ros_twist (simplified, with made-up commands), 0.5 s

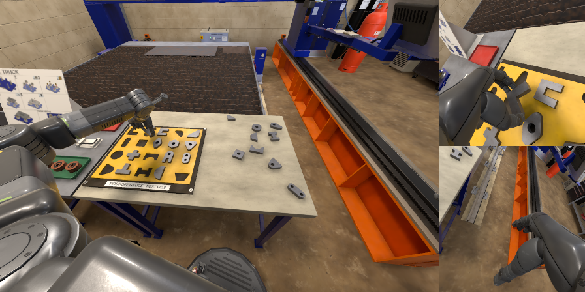R 332 -399 1062, 0 0 -100, 100 0 0, 96, tips 15 -12 123, 21 106 124, 4 106 125, -13 107 122, -28 104 102. L 470 538 928, 0 -1 -100, -35 -94 1, 49, tips 16 -14 124, 24 -78 125, 6 -78 125, -10 -42 56, -22 -42 51. Base. Head 20 45. Camera 84 28 1390, 64 24 -73, 34 -94 -1

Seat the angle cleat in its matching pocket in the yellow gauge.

right_twist: {linear: {x: 0.000, y: 0.001, z: 0.000}, angular: {x: 0.00, y: 0.00, z: 0.00}}
right_gripper: {position: 0.096}
right_thumb: {thumb_x: 0.000, thumb_y: 0.000, thumb_z: 0.000}
right_index: {index_x: 0.000, index_y: 0.000, index_z: 0.000}
right_middle: {middle_x: 0.000, middle_y: 0.000, middle_z: 0.000}
right_ring: {ring_x: 0.000, ring_y: 0.000, ring_z: 0.000}
right_little: {little_x: 0.000, little_y: 0.000, little_z: 0.000}
left_twist: {linear: {x: 0.006, y: 0.180, z: -0.006}, angular: {x: -0.01, y: 0.01, z: 0.71}}
left_gripper: {position: 0.035}
left_thumb: {thumb_x: 0.000, thumb_y: 0.000, thumb_z: 0.000}
left_index: {index_x: 0.000, index_y: 0.000, index_z: 0.000}
left_middle: {middle_x: 0.000, middle_y: 0.000, middle_z: 0.000}
left_ring: {ring_x: 0.000, ring_y: 0.000, ring_z: 0.000}
left_little: {little_x: 0.000, little_y: 0.000, little_z: 0.000}
cmd_vel: {linear: {x: 0.000, y: 0.000}, angular: {z: 0.000}}
head: {pan: 0.00, tilt: 0.00}
